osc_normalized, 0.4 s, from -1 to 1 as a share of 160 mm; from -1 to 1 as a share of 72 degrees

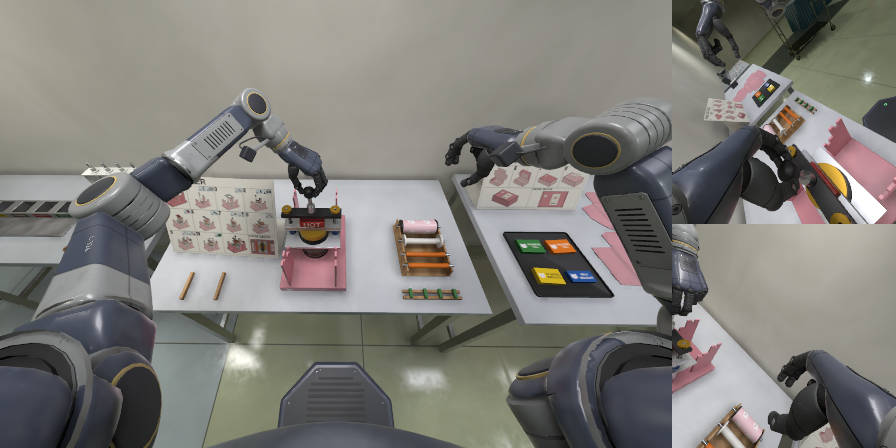R 502 -271 1193, 25 7 -97, 93 25 26, 43, tips 14 18 125, 24 75 125, 6 76 125, -10 40 66, -21 39 60. L 571 77 1068, 2 0 -100, 21 98 0, 22, tips 19 -29 124, 24 -67 125, 6 -65 125, -10 -41 58, -21 -41 53. Base. Head 0 52. Camera 109 -1 1508, 61 0 -79, 0 -100 0

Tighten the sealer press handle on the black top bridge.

[0.000, -0.002, -0.001, 0.000, 0.000, 0.000, 0.10, 0.000, 0.000, 0.000, 0.000, 0.000, 0.000, 0.000, 0.000, 0.000, 0.000, 0.000, 0.000, 0.000, 0.000, 0.000, 0.005, 0.001, 0.000, -0.003, -0.002, -0.228, 0.86, -0.020, 0.005, 0.000, 0.000, 0.000, 0.000, 0.000, 0.000, 0.000, -0.005, -0.010, -0.010, -0.001, -0.003, -0.008, 0.000, 0.000, 0.000, 0.000, 0.000]
